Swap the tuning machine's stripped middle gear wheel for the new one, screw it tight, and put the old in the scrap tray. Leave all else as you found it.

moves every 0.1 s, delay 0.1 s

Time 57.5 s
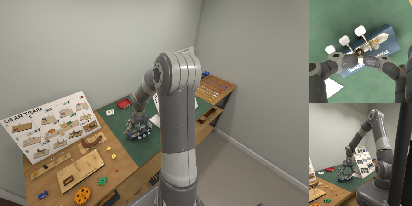C540 R475673385493600501401493509008t500483658i530602674m500514660r470594677e513535321

R514499515500522501500
R516500517500525501500
R515500516501524501500
R513501514501521501500
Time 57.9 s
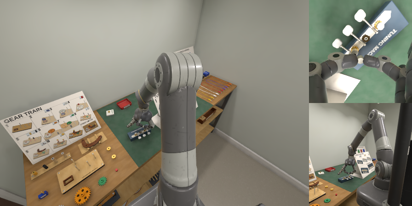C540 R482672392493600503410492542008t500483658i530602674m500514660r470594677e514536322

R510506510501516501500
R507510507501511500500
R504507504500506500500
hold
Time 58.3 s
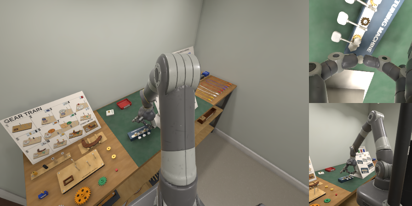C540 R485675396493600506421491561008t500483658i530602674m500514660r470594677e513537325

hold
hold
R500505500500500499500
R500509499499500499500
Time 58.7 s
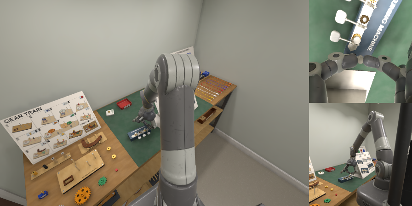C540 R486675396493600506422491562008t500483658i530602674m500514660r470594677e513538325

R500509499499500499500
R501507500499500499500
R500505500
R500503500t500503499i500505497m500496498
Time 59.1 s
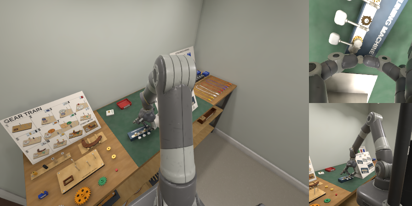C540 R486679396494600504422493562008t500483658i530602674m500514660r470594677e512539328

Rt500501499i500502499m500498499
Rt500499500i500501500m500501500
Rt500498500i500499501m500502500
Rt500496500m500503500
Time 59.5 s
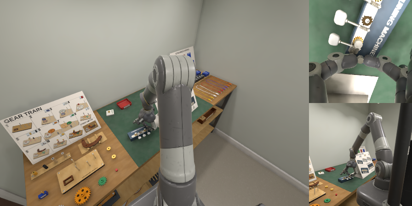C540 R486680396494600504422493562010t500482658i530603674m500516660r470594677e512539328

Rm500503500
Ri500505497r500507497
Ri500508495r500517491
Rt500499500i500514490m500501500r500518489
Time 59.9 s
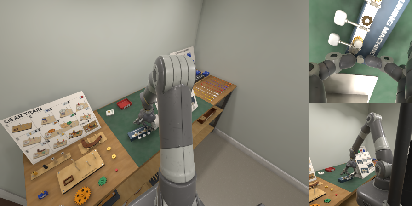C540 R486680396494600504422493562016t500479658i530603674m500519660r470598675e512539328

Ri500517487r500515490
Rr500514490
Ri500512490r500511491
Ri500506495r500507494
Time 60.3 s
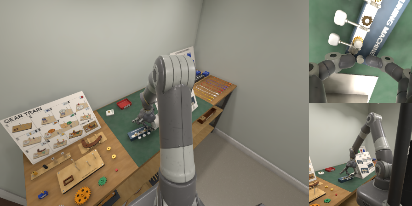C540 R486680396494600504422493562017t500479657i530615665m500519660r470619662e512539328

Rr500504497
R500494500
R499487499i500505496
R497482497500504499500
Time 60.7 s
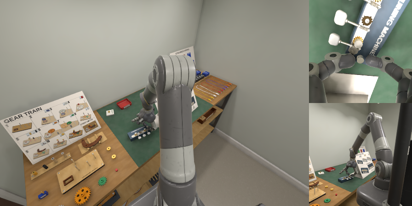C540 R486678396494600504422493562017t500479658i530616664m500519660r470625657e512538326

R493482493499509499500i500505496
R487489487498515498500i500505495
R484497483498520498500i500504496
R483500482498522498500i500504496
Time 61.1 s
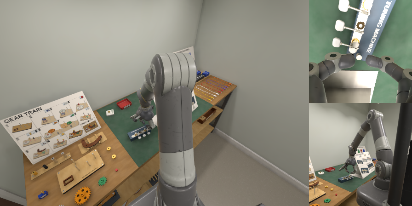C540 R482672392497600503434495575018t500479658i530621660m500519660r470625657e508535321

R484500483497520498500i500503497
R487501486497516499500
R490501490498513499500
R495500494i500503497
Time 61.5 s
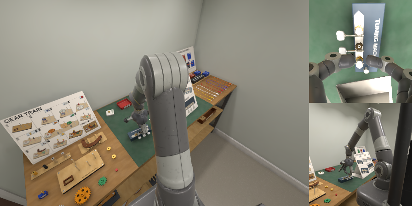C540 R476672385500600500458500591018t500479658i530619662m500519660r470625657e503535318

R498500498500502500500i500503497
R500500500i500503497
Ri500507494
R500501500
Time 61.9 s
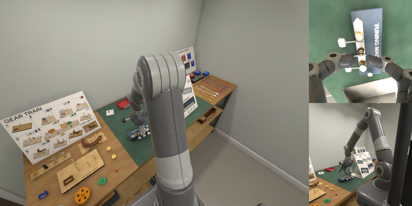C540 R475672384500600500462500592018t500479658i530618663m500519660r470625657e503535318

R500508500i500507493
R500514501i500503497
R499515501
R499512501
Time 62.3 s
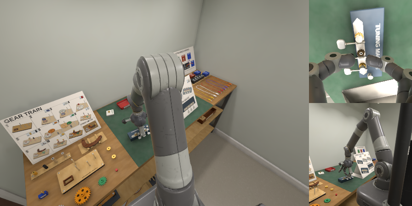C540 R475676384500600500462500592018t500479658i530622659m500519660r470625657e502537321

R500507500i500504496
hold
hold
Rt500504500i500503497m500496500
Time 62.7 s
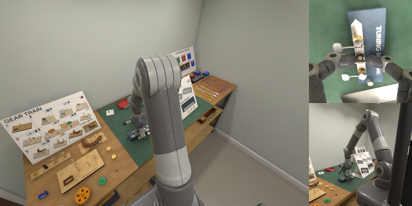C540 R474679384500600500462500592018t500479658i530622659m500519660r470625657e501537322

Rt500505500m500495500
Ri500503497m500495500
Rt500504500m500495500
Rt500498500m500499500
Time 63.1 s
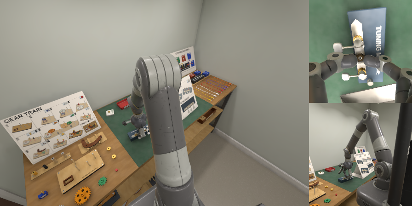C540 R474679384500600500462500592009t500483658i530621660m500515661r470625657e501537322

Rt500500499i500502498m500497498r500498501
Rt500501498i500498501m500495497r500494505
Rt500503499i500495504m500495498r500493506
Ri500495504m500495498r500492506
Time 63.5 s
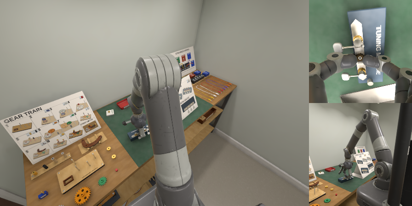C540 R474679384500600500462500592009t500482658i530615665m500514660r470620661e501537322

Ri500497502r500492506
Ri500499501r500492506
Rr500492505
R500496500i500501499r500492505
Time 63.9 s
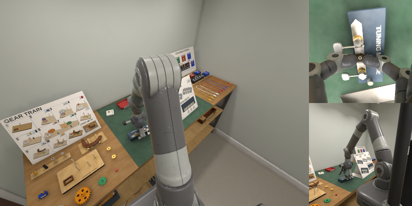C540 R474679384500600500462500592009t500482658i530610669m500514660r470610668e501537322

R500491500
R497486499r500494503
R493484498
R484489495
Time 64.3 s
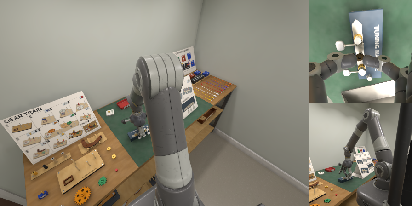C540 R473673384500600500462500592008t500482658i530606671m500514660r470602673e502535319

R476496492
R473500492e493502501
R474501493
R481505494
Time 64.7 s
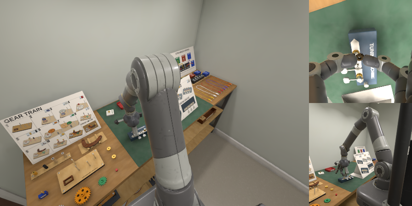C540 R462672380500600500462500592008t500482658i530606671m500514660r470601673e499536318

R487509496
R494507498
hold
hold
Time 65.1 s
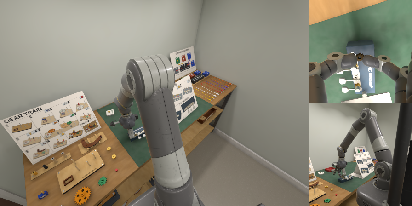C540 R458675379500600500462500592008t500482658i530606671m500514660r470601673e497537320

hold
R500505501
R500510501
R500511501
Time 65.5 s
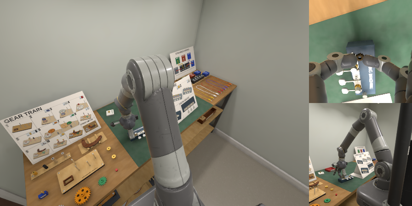C540 R458677379500600500462500592008t500482658i530606671m500514660r470601673e496538321

R500508500i500503498m500496498r500499501
R500504500t500501499i500501499m500499499r500499500
R500501500t500499500i500501500m500501500r500500499
Rt500497500m500502500r500501500
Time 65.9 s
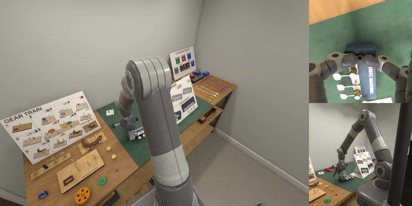C540 R458679380500600500462500592009t500482658i530605672m500514660r470600673e495539322

R500500500t500496500i500502499m500504500r500501500
Rt500497500i500509494m500505500r500510494
Ri500512491m500503500r500516490
Ri500509493r500518488
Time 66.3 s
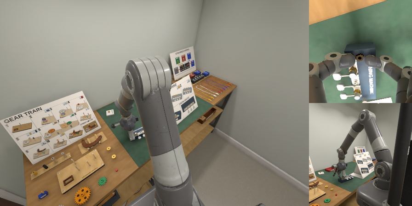C540 R458679380500600500462500592017t500479658i530613667m500519660r470610668e495539322

Ri500505496r500512491
Ri500506496r500508494
Rr500505496
Ri500505495
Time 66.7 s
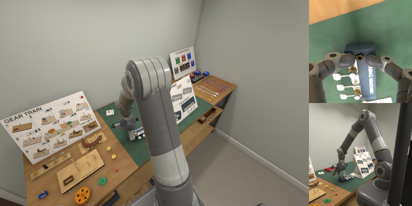C540 R458679380500600500462500592017t500478658i530617663m500519660r470624658e495539322

Ri500507494r500501499
R500498500i500506495
R500490500t500501500
R500482503500502500500r500502498
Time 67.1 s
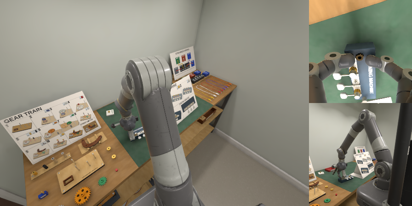C540 R458678380500600500462500592017t500478658i530624658m500519660r470623659e496538321

R499482517499510501500i500501499
R496487532499519502500
R495494543499525503500
R493498546499527504500
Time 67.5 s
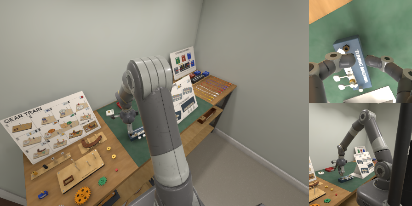C540 R457672392497600500487500599016t500479658i530624657m500519660r470622659e495540325

R491499545500528504500
R487499542501529504500
R482498538502529504500
R480498535503529504500
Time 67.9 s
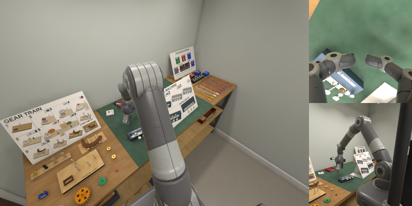C540 R451671411492600502531501595016t500479658i530625657m500519660r470622659e490548334

R477499533503529504500
R475499531503529503500
R471499528503529503500
R468499525504529503500
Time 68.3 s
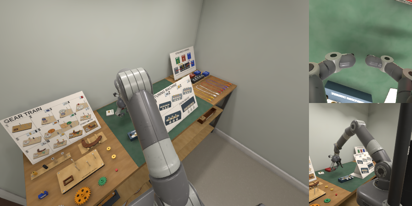C540 R440670425490599509570501571016t500479658i530625657m500519660r470622659e481556338

R466499523505529502500
R463498521505529502500
R458498517505529502500
R455499514504528501500
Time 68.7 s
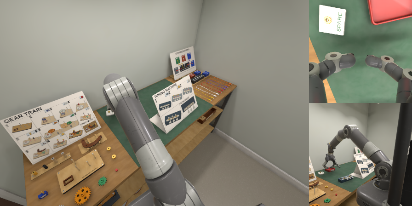C540 R423670435493598519594500533016t500479658i530625657m500519660r470622659e466567338

R455500511504527501500
R459501509505524500500
R470506506504517500500
R482512503502510501500
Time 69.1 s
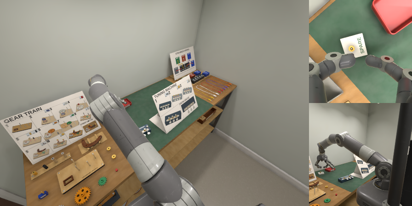C540 R406671439501597525600499498016t500479658i530625657m500519660r470622659e454583338

R493509502501505501500
R498503501501501500500
hold
hold
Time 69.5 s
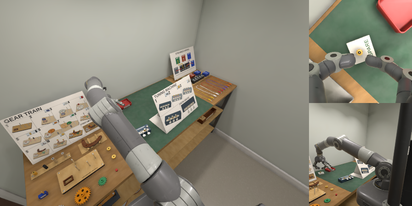C540 R404673439502597526600500493016t500479658i530625657m500519660r470622659e452586338

hold
hold
R500506500
R500513500
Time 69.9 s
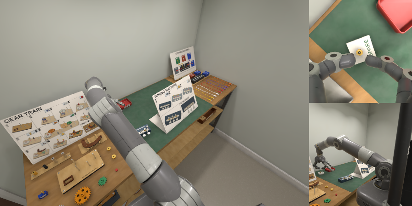C540 R404674439502597526600500493016t500479658i530625657m500519660r470622659e452586338

R500517500
R499517500
R500514500
R500511500
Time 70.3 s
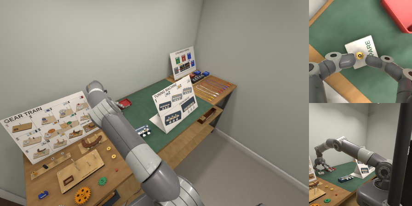C540 R404681439502597526600500494016t500479658i530625657m500519660r470622659e451589339

R500506499
hold
R500499500
Rt500504500m500496500r500502498
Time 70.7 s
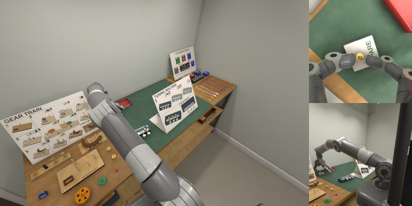C540 R404683439502597526600500494016t500479658i530625657m500519660r470622659e451590339

Rt500505500m500495500
Rm500495500
Rt500504500m500495500
Rt500499499m500499499
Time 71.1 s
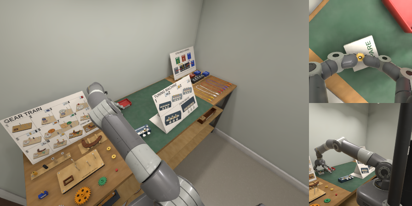C540 R404683439502597526600500494008t500483658i530625657m500514661r470622660e451590339

Rt500501498i500497503m500496497r500501499
Rt500502498i500493506m500495497r500497502
Ri500493506r500494505
Ri500492506r500494504
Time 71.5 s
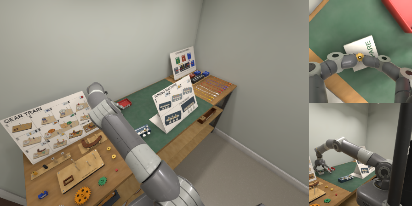C540 R404683439502597526600500494008t500482658i530619662m500514660r470616665e451590339

Ri500492506r500497502
Ri500492506r500498501
R500499500i500492505r500501499
R500494500i500493504
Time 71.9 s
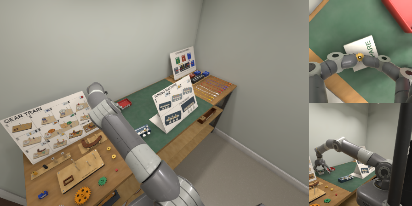C540 R404683439502597526600500494008t500482658i530610669m500514660r470607671e451590339

R501488499500499500500
R507485495500494500500t500503498i500494503r500504497
R515486489500488500500
R524489483500482500500
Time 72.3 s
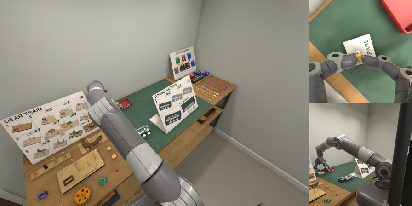C540 R407677437499597526600500503008t500482658i530602672m500514660r470606671e453581336

R530494477499477500500
R535496473499473500500e537452493
R538495471499470500500
R540494470499469500500
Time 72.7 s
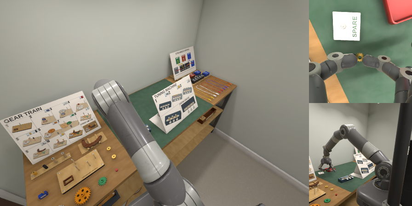C540 R422675425489596524590500543008t500482658i530601673m500514660r470606672e468559332

R540495469499469500500
R539496470499469500500
R539495471499469500500
R539495471499468500500
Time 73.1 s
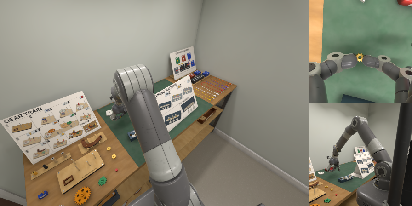C540 R439672412479596517559499580008t500482658i530601673m500514660r470606672e489546330

R539496471498468499500
R540496471498469499500
R539496471498469500500
R539496472498469500500
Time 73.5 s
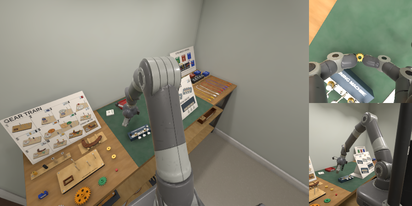C540 R456670398475597505514498599008t500482658i530601673m500514660r470606672e506539327

R538496473498470500500
R534496476498473500500
R529498478498476500500
R521505484498483499500
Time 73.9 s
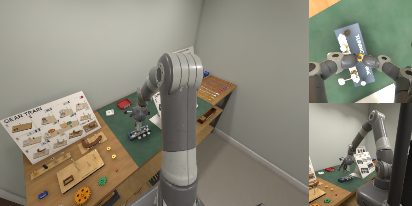C540 R471669387475597494471499596008t500482658i530601673m500514660r470606672e516536323

R514511491498490499500
R507509496499495500500
R502503499499498500500
hold
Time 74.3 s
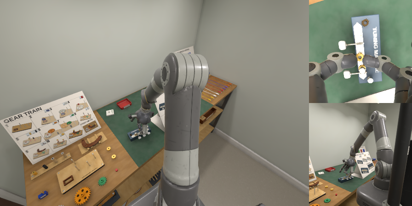C540 R475672384476597490461500592008t500482658i530601673m500514660r470606672e518537324

hold
R500506501501501499500
R500511501502501498500
R499511501
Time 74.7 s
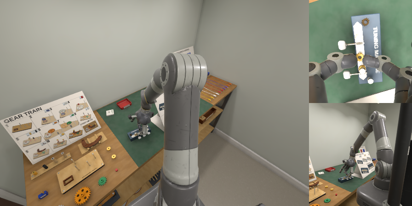C540 R475674384477597491462499592008t500482658i530601673m500514660r470606672e517538325

R500509501501500499500
R501506500
R500503500
R500502500501500500500
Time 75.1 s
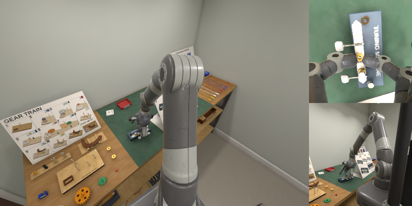C540 R475677384478597492462499592008t500482658i530601673m500514660r470606672e517539327

R500502500
hold
hold
R500500500
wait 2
R500501500
R500502500
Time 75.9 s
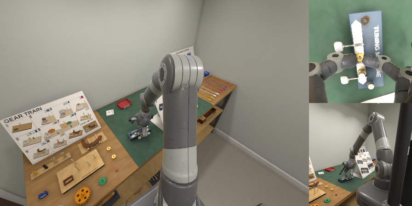C540 R475678384478597493462498592008t500482658i530601673m500514660r470606672e517539327

R500502500
R500502500i500499501m500497499r500504497
Rt500501500i500499500m500499500r500501499
Rt500499500i500500499m500501500r500501500
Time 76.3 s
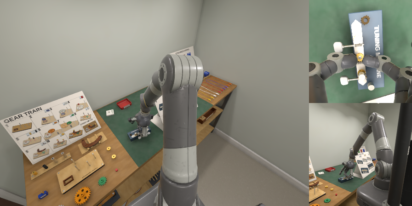C540 R475679384478597493462498592008t500483657i530601673m500514660r470605672e517539328

Rt500497500i500501500m500502499
Rt500496500i500501500m500504499
Rt500496501m500504500r500501500
Rt500496501i500501499
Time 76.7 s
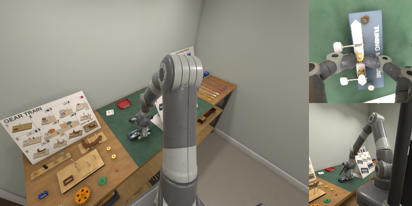C540 R475679385478597493462498592012t500481657i530602673m500516659r470606672e517539328

Rt500496501r500501500
hold
Rt500496502r500502499
Rr500501500
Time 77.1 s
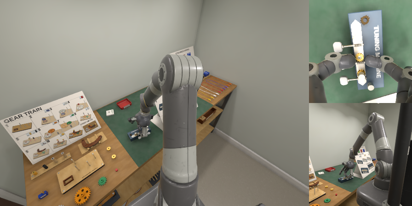C540 R475679385478597493462498592016t500479656i530603672m500518660r470606671e516539328

Rr500499501
Rt500496502r500499500
R501500499r500501500
R501494499r500502499
